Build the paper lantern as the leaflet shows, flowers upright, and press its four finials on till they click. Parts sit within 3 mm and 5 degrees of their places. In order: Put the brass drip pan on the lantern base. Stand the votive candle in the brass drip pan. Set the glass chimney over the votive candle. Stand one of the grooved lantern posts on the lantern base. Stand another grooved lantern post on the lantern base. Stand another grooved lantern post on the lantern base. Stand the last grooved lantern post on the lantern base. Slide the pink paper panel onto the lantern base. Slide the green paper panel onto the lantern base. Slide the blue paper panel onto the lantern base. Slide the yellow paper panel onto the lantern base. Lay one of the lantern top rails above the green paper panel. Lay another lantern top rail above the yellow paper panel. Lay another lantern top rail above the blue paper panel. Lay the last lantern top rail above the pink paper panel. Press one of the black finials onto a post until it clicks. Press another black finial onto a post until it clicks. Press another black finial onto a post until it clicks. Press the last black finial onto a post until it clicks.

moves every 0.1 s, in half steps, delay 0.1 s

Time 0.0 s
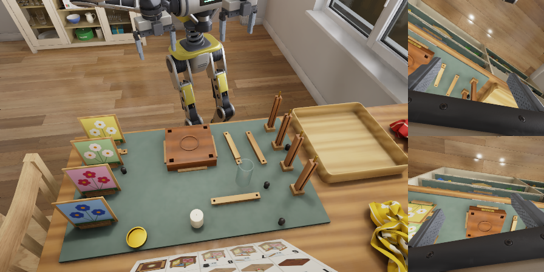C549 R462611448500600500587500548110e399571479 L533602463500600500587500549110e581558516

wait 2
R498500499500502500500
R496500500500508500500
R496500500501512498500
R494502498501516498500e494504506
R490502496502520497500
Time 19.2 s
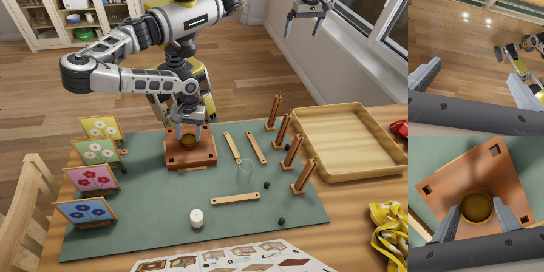C549 R489662391497598482401500513057e424586382 L600614485500600500401500486110e592573555

hold
R500500500
hold
R500504500
R498506499
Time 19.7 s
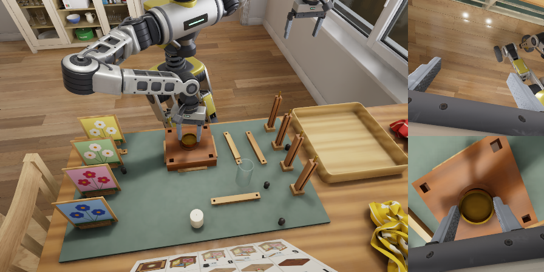C549 R489663391497598483401500513057e425587382 L600614485500600500401500486110e592573555

R498508499
R500508500
R500508500
R500508500
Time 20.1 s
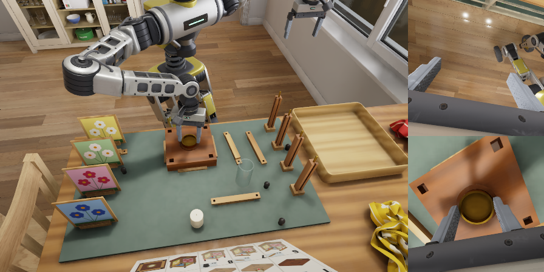C549 R489665391497598483401500513057e425587381 L600614485500600500401500486110e592573555

hold
R500500500
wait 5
R500500500500500500518
hold
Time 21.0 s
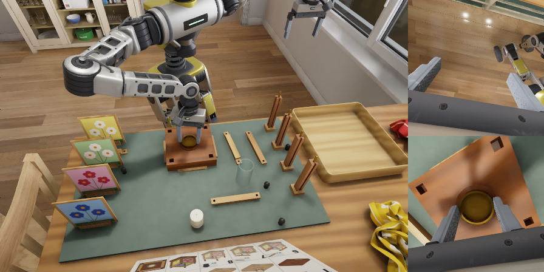C549 R489665391497598483401500513057e425588381 L600614485500600500401500486110e592573555

hold
hold
hold
R499488497
R501470491500500500487
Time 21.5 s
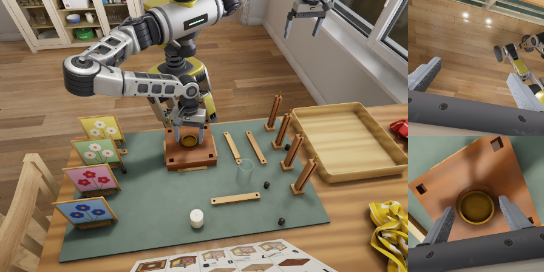C549 R489665391498598483401500513075e425588381 L600614485500600500401500486110e592573555

R505466463
R507476424
R511486396
R514492381498498499500
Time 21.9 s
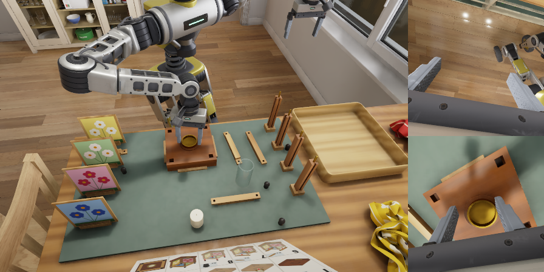C549 R490660385498598483401500513062e422586382 L600614485500600500401500486110e592573555

R514496376e519494496
R513498374497500501500
R514496372496500500500
R514496372496500500500
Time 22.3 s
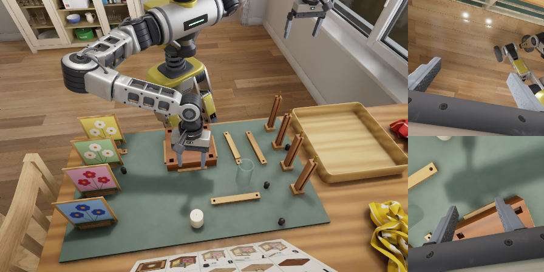C549 R493658356498598482401500512062e426586381 L600614485500600500401500486110e592573555

R514498376
R513500383497500501500
R511508408
R508516439
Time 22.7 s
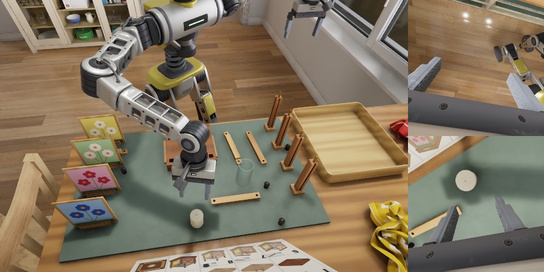C549 R496658330498598481401500513062e438588379 L601614485500600500401500486110e592573555

R504516467
R502508489497500501500
hold
hold
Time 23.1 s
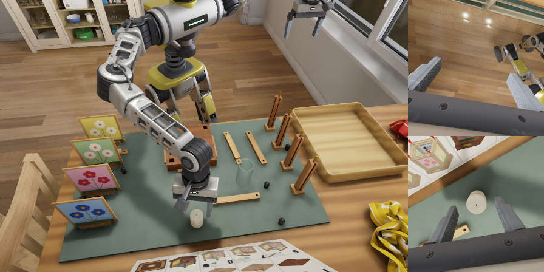C549 R497660321498598480401500512062e445591379 L600614485500600500401500486110e592573555

R500516500
R503536499
R503550499
R500550500
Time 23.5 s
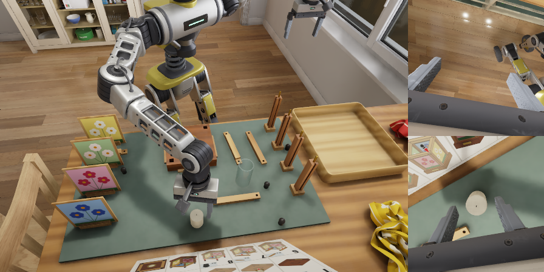C549 R497664321498598480401500512062e446593379 L600614485500600500401500486110e592573555

R500540500
R500524500
R500512500
hold
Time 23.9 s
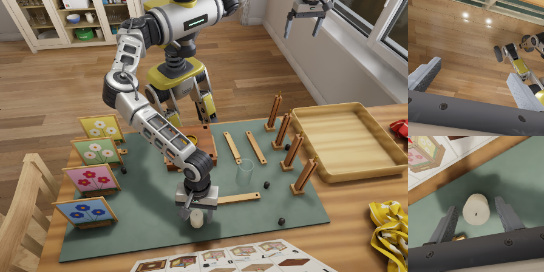C549 R497672321497598480401500512062e447597379 L600614485500600500401500486110e592573555

hold
R500500500500500500460
R500500500500500500460
R500500500500500500460
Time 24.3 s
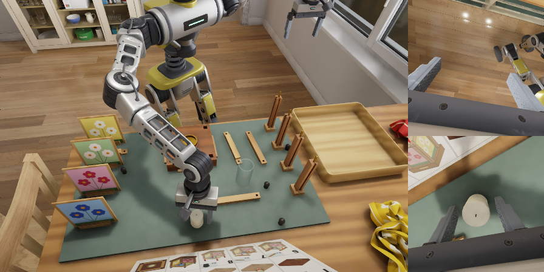C549 R497673321497598480401500512054e448597379 L600614485500600500401500486110e592573555

R500500500500500500490
R500500500500500500490
R500500500500500500490
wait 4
R500480500
R500462504
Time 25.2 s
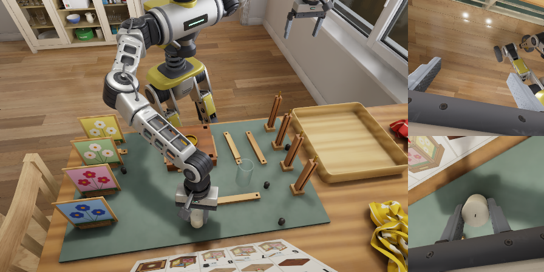C549 R497673321497598480401500512038e448597379 L601614485500600500401500486110e592573555

R497454527
R494458555e451462502
R490466583e436460507
R488474606
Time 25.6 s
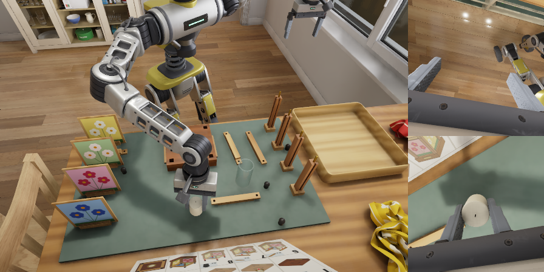C549 R496663329498598479401500512038e441591379 L601613485500600500401500486110e592573555

R487480617
R487482617
R487482617
R487482617
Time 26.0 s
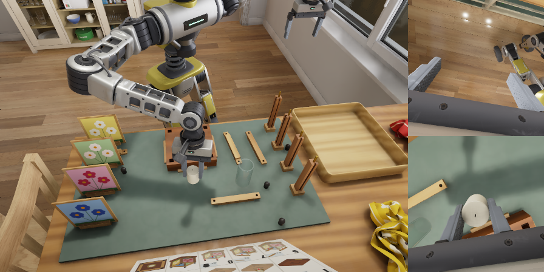C549 R493659354498598479401500512038e428586381 L600614485500600500401500486110e592573555

R487480617e476488508
R487482617e482488505
R487486610e493488503
R489492597500500500500
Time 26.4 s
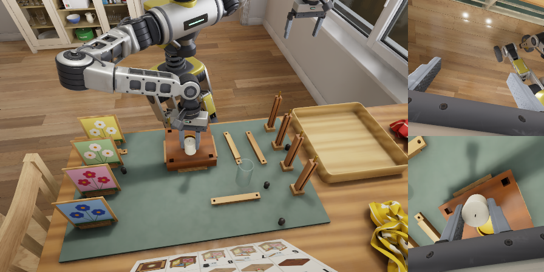C549 R491654379498598479401500512038e422584383 L601614485500600500401500486110e592573555

R493508567
R498518537
R500516514
R500506504
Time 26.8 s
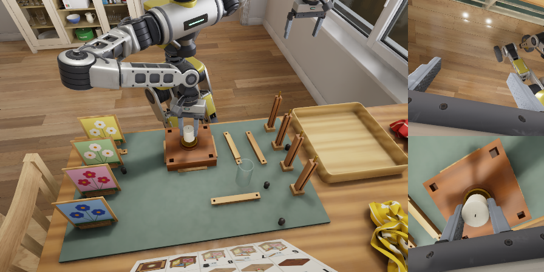C549 R489656391498598479401500512038e424584382 L601614485500600500401500486110e592573555

hold
hold
R500502500
R498506499
R498510499
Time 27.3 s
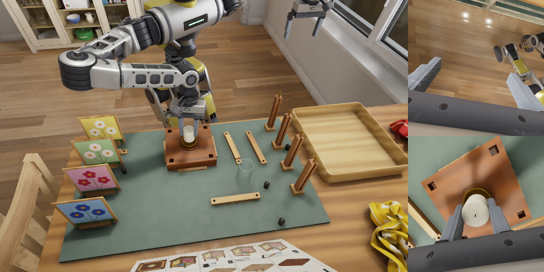C549 R489657391498598479401500512038e424584382 L601614485500600500401500486110e592573555

R500510500
R500510500
R500510500
R500510500
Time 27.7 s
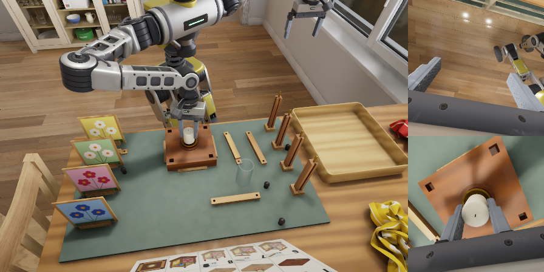C549 R489659391498598479401500512038e424585382 L601614485500600500401500486110e592573555

R500510500
R500510500
R500510500
R500508500
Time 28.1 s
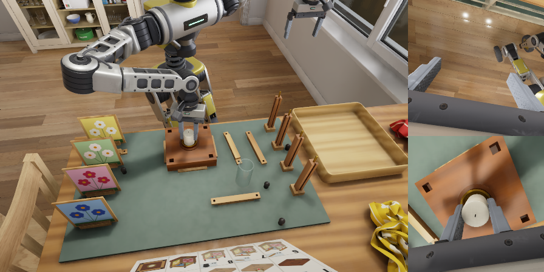C549 R489661391498598479401500512038e424586382 L600614485500600500401500486110e592573555

hold
hold
R502502501502500501517 L493490484500500500460
L485484464497500501460
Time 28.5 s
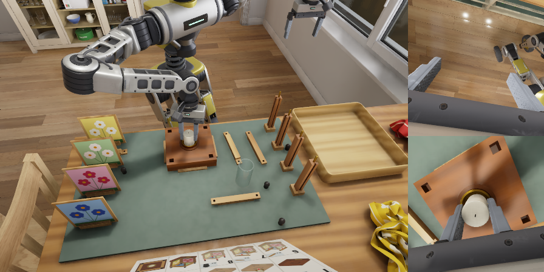C549 R489662391498598479401500512038e425586382 L600613485500600500401500486106e592573555

L471492434496500500460
R498498499 L459506408494500498472
R498480499 L451514391492500497500e504458415
R501460498 L449518385491500499500e499462407
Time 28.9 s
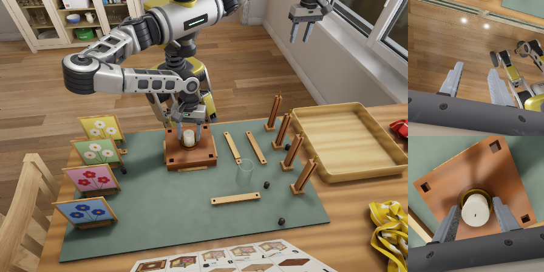C549 R489662391497598480401500512055e425586381 L593613469500600497401500486042e593566545

R509446494 L449518385488500500500e495470402
R521442485503500499516 L448520384488500500500e490478399
R550456463506500499500 L448518384491500499500
R577474442510500499500 L448518384491500499500
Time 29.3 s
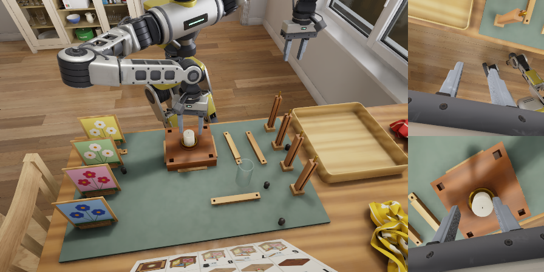C549 R492650389498598481401500512055e424582382 L582617444501600490401500486042e592559524

R592488433513500499500 L451520386489500498500
R597492429513500499500e584492491 L456522397489500498500
R598492427511500497500 L467522425
R598492427511500497500 L481524455496500500500
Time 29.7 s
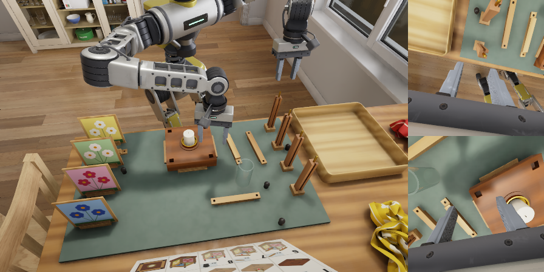C549 R512647374498599490401500512071e440580380 L572621421502599485401500487042e587559502

R594494429511500497500 L494518480
R588496435511500497500 L499506494497500501500
R566506452507500497500
R541516469503500499500
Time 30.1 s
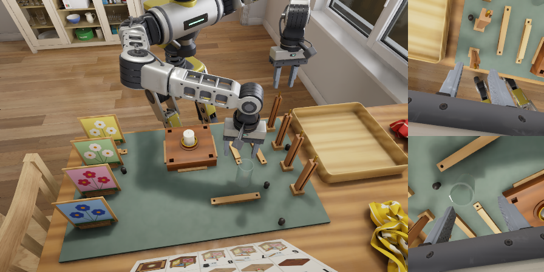C549 R532646360500600499401500512071e461583381 L570624417502599483401500486042e586561496

R521514482
hold
L500500500
hold
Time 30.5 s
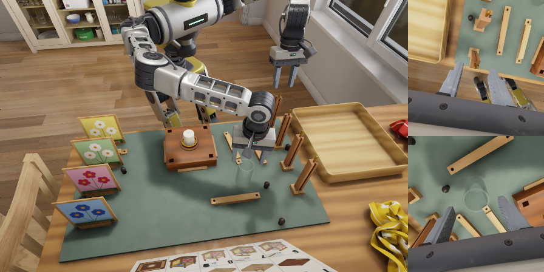C549 R536648357500600500401500512071e469586383 L570624417502598483401500486042e586561497

R498502499
R500518500501498498500
R500538500
R500552500500500500500
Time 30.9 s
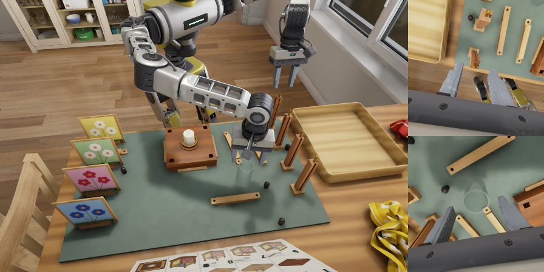C549 R536651357500600500401500511071e469587383 L570624418502598483401500486042e586561497

R500558500
R500546500
R500530500
R500514500
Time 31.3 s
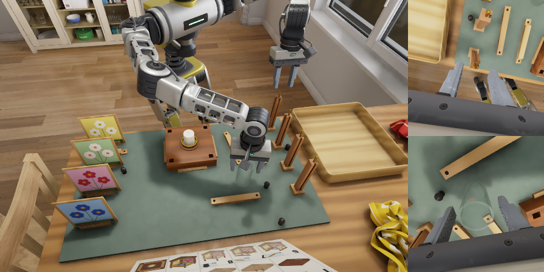C549 R536661357500600500401500512071e470592383 L570624417502598483401500486042e586561497

hold
hold
R500500500500500500460
R500500500500500500460
R500500500500500500460
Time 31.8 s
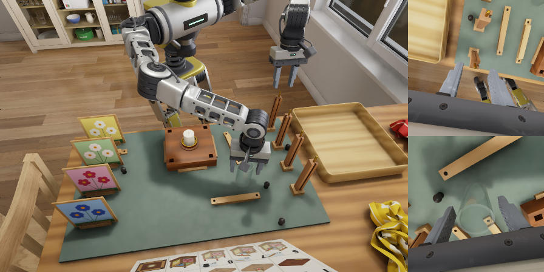C549 R536662357500600500401500512064e470593383 L570624417502598483401500486042e586561497

R499500502500500500490
R499500502500500500490
R500500500500500500490
hold
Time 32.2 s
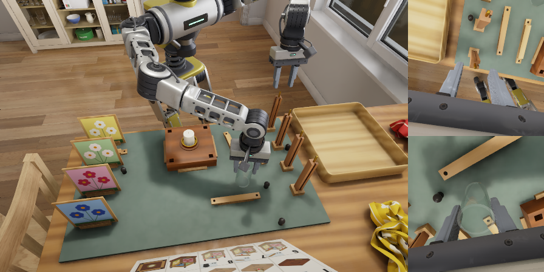C549 R536662357500600500401500512048e470593383 L570624417502598483401500486042e586561497

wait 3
R500478500
R498454503
R486428510
R467418522
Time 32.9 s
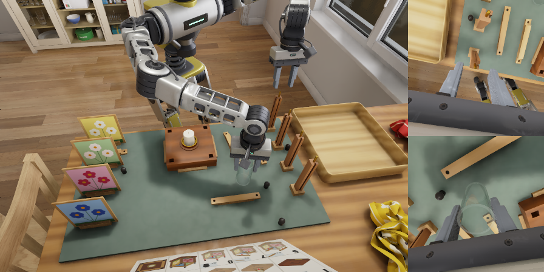C549 R536658357500600500401500512048e469591383 L570624417502599483401500486042e586561497

R440426543e422446489
R418444562
R405460572
R401468575
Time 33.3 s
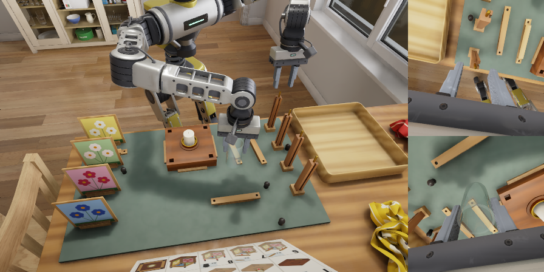C549 R524643366501600499401501512048e453580381 L570624417502599483401500486042e586561497

R400470576
R401470575
R406474571
R417480564
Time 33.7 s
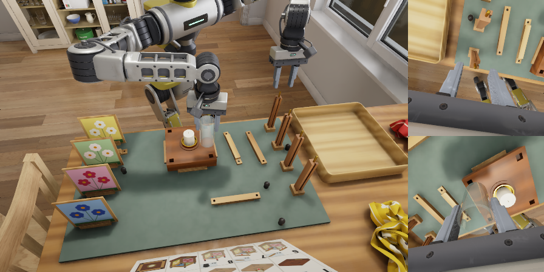C549 R503636382501600499401501512048e430578382 L570624417502598483401500486042e586561497

R442498544
R468514525
R487514509
R496506502
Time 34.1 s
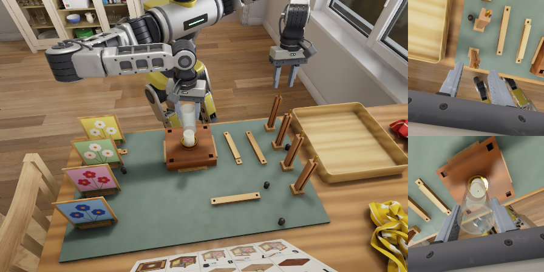C549 R490635392500600499401500512048e417581385 L570624417502598483401500486042e586561497

hold
hold
hold
R500504500
R500508500
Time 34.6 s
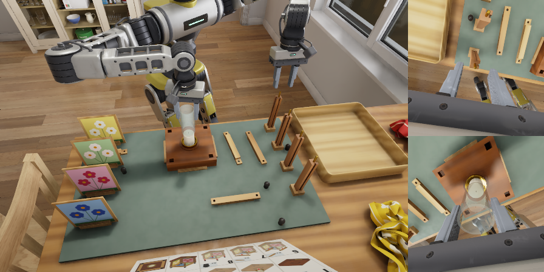C549 R489636392500600500401500512048e417581385 L570624417502598483401500486042e586561497

R500512500
R500512500e502494501
R500510500e502496501
R502508501
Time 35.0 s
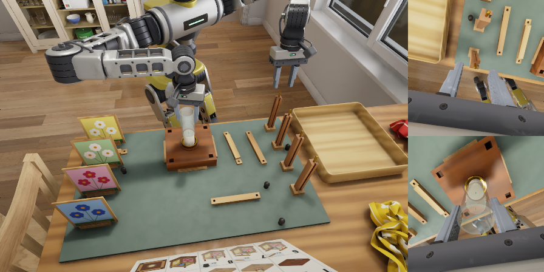C549 R489638392500600500401500512048e417581385 L570624417502598483401500486042e586561497

R500510500
R500510500
hold
hold
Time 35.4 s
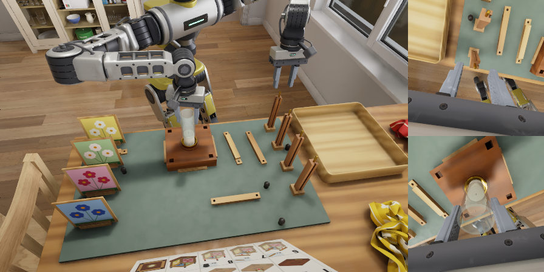C549 R489640392500600500401500512048e417582385 L570624417502598483401500486042e586561497

hold
R500514500
R500530500
R500542500
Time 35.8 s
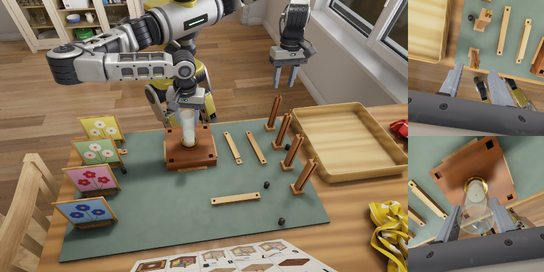C549 R489642392500600500401500512048e417582385 L570624417502598483401500486042e586561497

R500548500
R500538500
R500524500
R500510500
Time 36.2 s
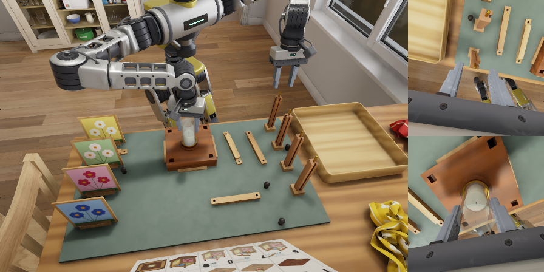C549 R489651392500600500401500512048e418585384 L570624417502598483401500486042e586561497

hold
hold
R500500500
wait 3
R500500500500500500517 L500518500
L500540500
